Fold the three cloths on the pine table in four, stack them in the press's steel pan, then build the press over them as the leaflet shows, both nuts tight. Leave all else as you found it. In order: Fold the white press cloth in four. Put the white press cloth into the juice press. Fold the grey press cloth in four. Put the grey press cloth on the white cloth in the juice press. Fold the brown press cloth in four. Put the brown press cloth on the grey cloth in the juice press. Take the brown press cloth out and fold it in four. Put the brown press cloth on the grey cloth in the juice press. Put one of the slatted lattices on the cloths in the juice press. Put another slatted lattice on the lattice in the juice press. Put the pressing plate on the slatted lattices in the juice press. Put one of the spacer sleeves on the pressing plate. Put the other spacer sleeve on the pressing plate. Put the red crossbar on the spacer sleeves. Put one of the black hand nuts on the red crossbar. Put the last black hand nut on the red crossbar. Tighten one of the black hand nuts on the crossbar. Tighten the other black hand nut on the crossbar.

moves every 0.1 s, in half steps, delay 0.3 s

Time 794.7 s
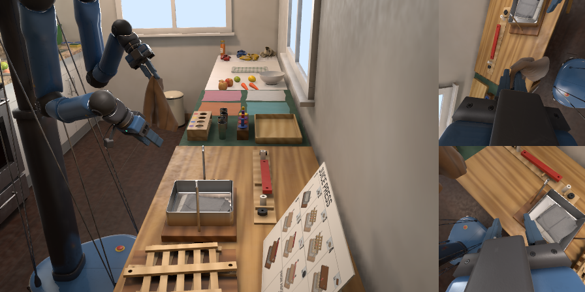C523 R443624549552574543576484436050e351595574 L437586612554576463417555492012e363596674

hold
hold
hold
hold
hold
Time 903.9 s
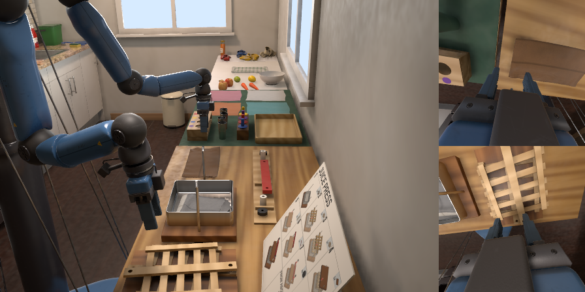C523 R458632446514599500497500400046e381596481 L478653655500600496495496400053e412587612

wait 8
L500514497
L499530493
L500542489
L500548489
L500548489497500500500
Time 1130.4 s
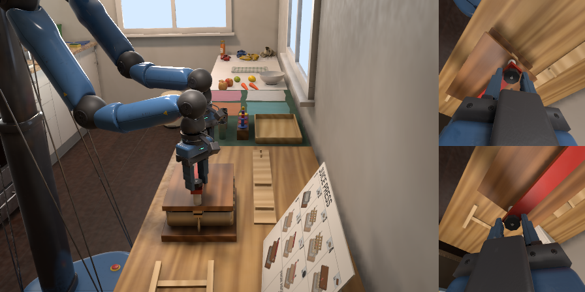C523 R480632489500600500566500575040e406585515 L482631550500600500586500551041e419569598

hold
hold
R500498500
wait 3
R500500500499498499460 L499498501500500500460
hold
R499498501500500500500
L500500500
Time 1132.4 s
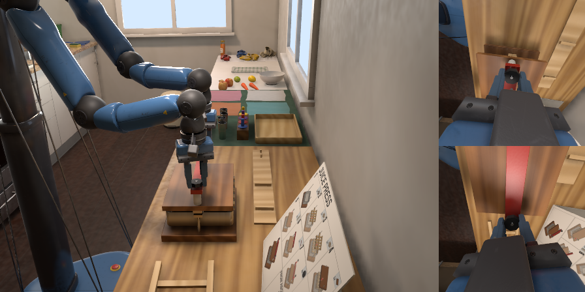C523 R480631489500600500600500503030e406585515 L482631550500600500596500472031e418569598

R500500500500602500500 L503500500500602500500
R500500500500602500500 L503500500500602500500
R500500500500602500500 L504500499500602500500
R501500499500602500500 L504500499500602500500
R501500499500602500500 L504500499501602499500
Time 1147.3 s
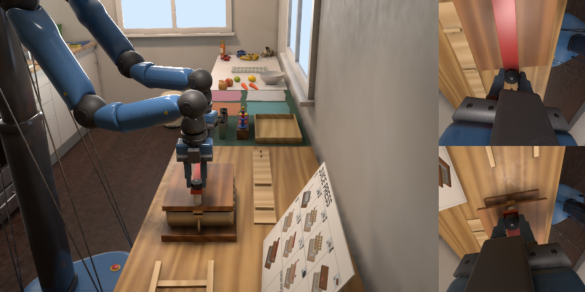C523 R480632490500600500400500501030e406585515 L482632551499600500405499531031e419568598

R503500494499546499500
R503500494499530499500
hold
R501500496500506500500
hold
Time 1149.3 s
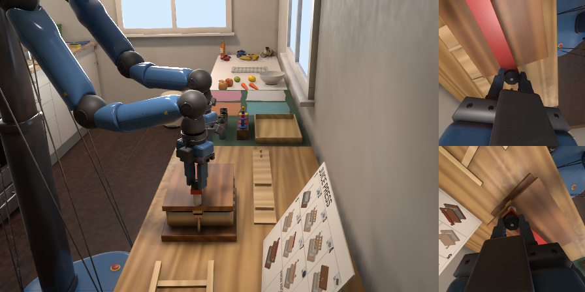C523 R481632489500600501420499560030e406585515 L482632550500600501418500557033e419568598

R501500496499516499500
R501500496499526499500
R501500496500528500500
R501500496500526500500
R501500496500520500500
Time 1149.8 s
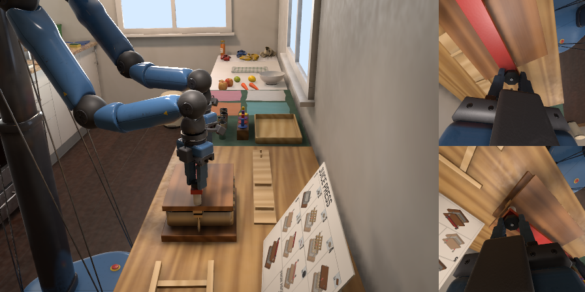C523 R481632489500600501425499566030e406585515 L482632550500600500421500562032e419568598

hold
hold
R501500496499516501500
R501500496499526501500
R501500496499530499500
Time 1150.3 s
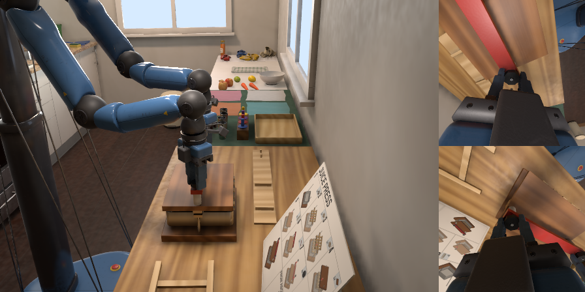C523 R481632489500600501435499576030e406585515 L482632550500600500422500562032e419568598

R501500496499528499500
R501500496500520500500
hold
hold
R501500496499518501500
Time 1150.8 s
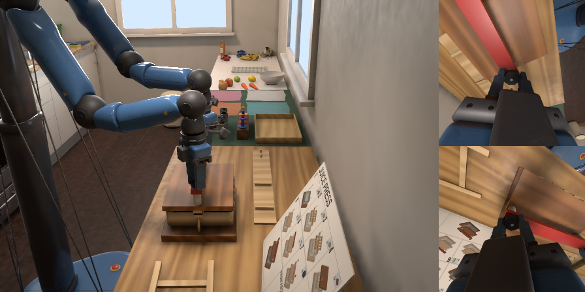C523 R481632489500600501447499585030e406585515 L482632550500600501422499562032e419568598

R501500496499526501500
R501500496499530499500
R501500496499530499500
hold
hold
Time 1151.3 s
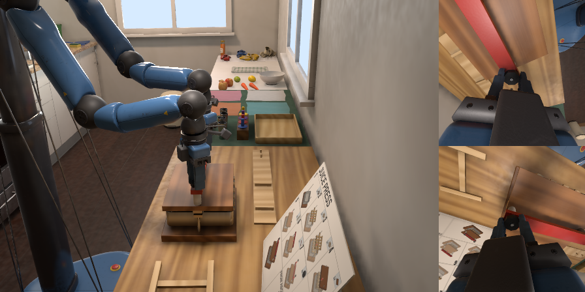C523 R480632489500600501457499590031e406585515 L482632550500600501422499562032e419568598

R503500497500508500500
hold
hold
R506500497499506499516 L503500500500502500516
hold
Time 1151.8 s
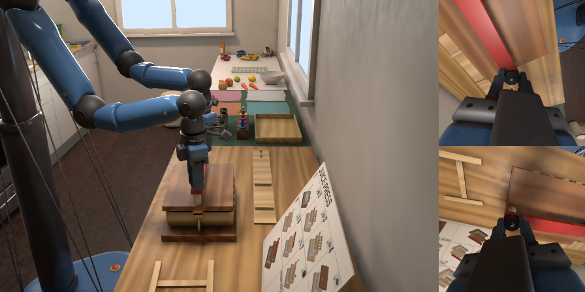C523 R480632489500600501465499594032e406585515 L482632550500600501422500563032e419568598

hold
L501500499
hold
hold
hold
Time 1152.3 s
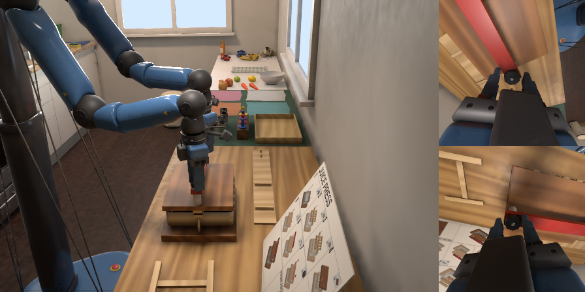C523 R481632489500600500467500594048e406585515 L482632550500600501422500563048e419568598

R496498501
hold
hold
hold
hold
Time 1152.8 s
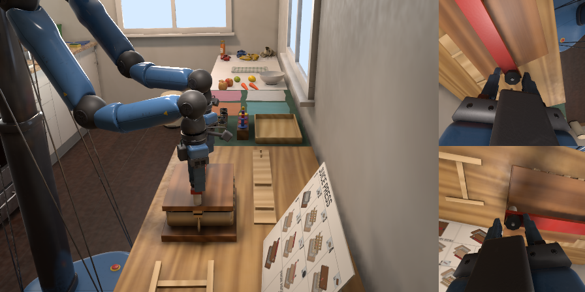C523 R481632489500600500468500595048e406585515 L482632550500600501423500563048e419568598

R500500500
R499500501
hold
R499498501
hold
hold
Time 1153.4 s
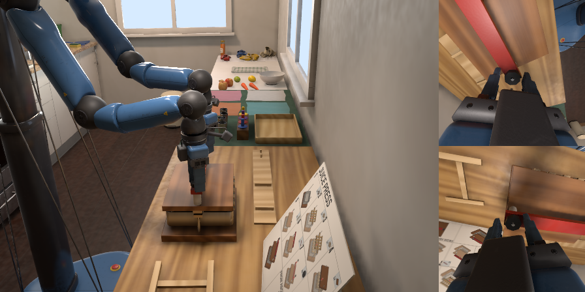C523 R481632489500600500468500595048e406585515 L482632550500600501423499563048e419568598

hold
R499492501 L500492500
R499484501500500500503 L499484501500500500503
R500478500 L499478501
R500474500500500500505 L499474501500500500504
R500472500 L500472500499500499500
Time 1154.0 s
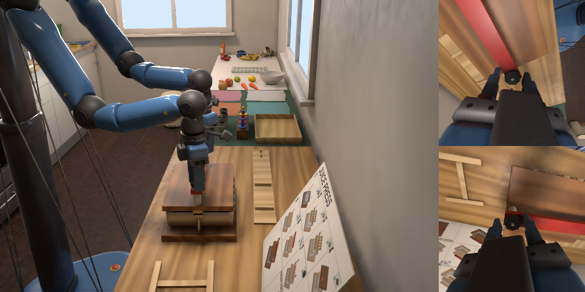C523 R481631489500600500468500595048e406585515 L482631550500600500423500563048e419568598

R499472499499496499506 L499474501497498497506
R492472500494488491500 L491474506493492493500
R483472500492480486506 L483474514490486487506
R473474501492478483500 L473476524490484484500
R466476499492478483504 L466478528489484486505
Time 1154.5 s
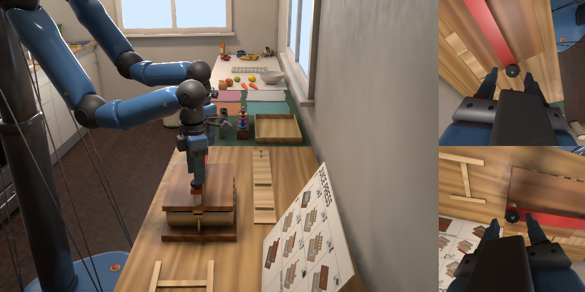C523 R481624489501600500467501594059e407585515 L482624550501600499422501563058e418570599

R465484498489476486500 L464484529489486486500
R468492498488476487504 L467492529489486488504
R468496498486476488500 L468496531489486491500
R465496498486476488504 L467496535489484491503
R462494498486476488500 L464494538489484491500
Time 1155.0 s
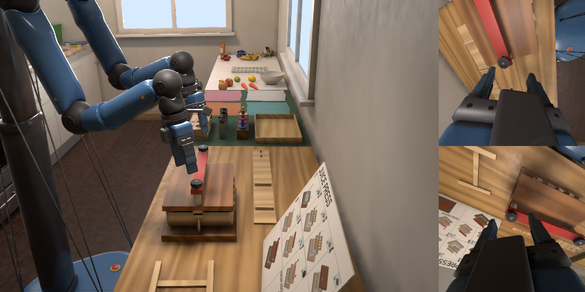C523 R472618489518598492447517583073e391592520 L474618557517598489415520549073e402585610

R459494498485476490504 L460494539489486491504
R456496498485476490500 L458496540489486491500
R456496498487478490503 L458498543490486490503
R459496498487480490500 L461498540490486490500
R465498498489482491500 L465498536490488493500
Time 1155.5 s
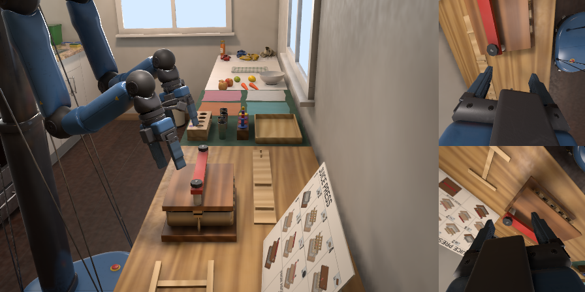C523 R462616488532594485432534565080e375596525 L464616567527594482411532534080e387593622

R473500498492486494500 L473498529493492496500
R482500498493490496500 L481500521496494496500
R489500500 L491502511
R497500500499498499500 L497500503
hold
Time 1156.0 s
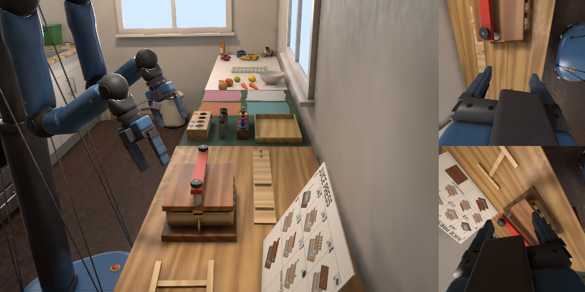C523 R453616487542589482426545550083e363597530 L455616576536590477411541521083e375596631

hold
hold
L500500500
hold
hold
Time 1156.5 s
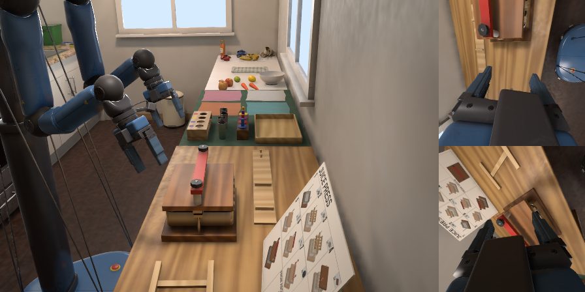C523 R452616487543588481425547547083e361597531 L454616577537590477411542520083e373596633

hold
hold
hold
hold
hold
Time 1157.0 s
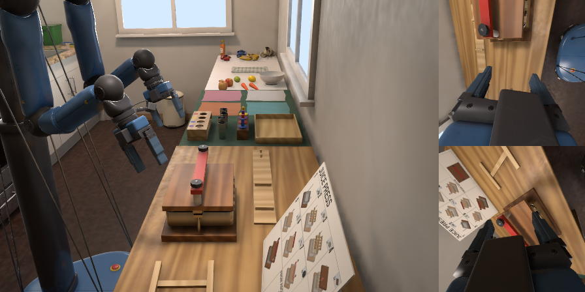C523 R452616487543588481425547547083e361597531 L454616577537590478411542520083e373596633

hold
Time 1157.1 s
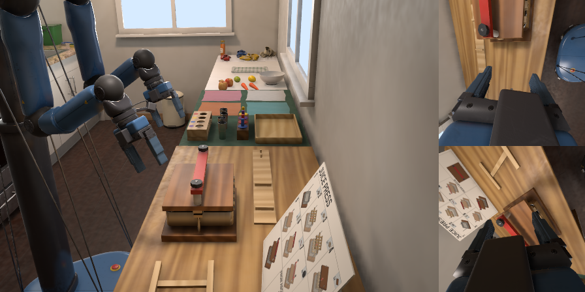C523 R452616487543588481425547547083e361597531 L454616577537590478411542520083e373596633

hold
hold
hold
hold
hold
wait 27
done
